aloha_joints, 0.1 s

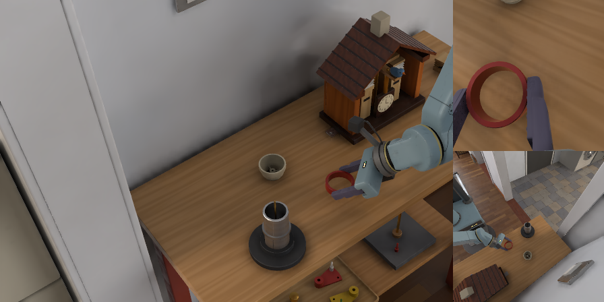R joints 10 55 47 130 31 -54 145, 526 259 42, 63 47 -62, 59 -80 0, 57. Torso joints 474. Camera -135 897 1080, 60 -34 -72, -56 -82 -9
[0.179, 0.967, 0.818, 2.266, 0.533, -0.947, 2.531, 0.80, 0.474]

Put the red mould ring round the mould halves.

[0.141, 0.860, 0.845, 2.249, 0.618, -0.863, 2.507, 0.66, 0.474]
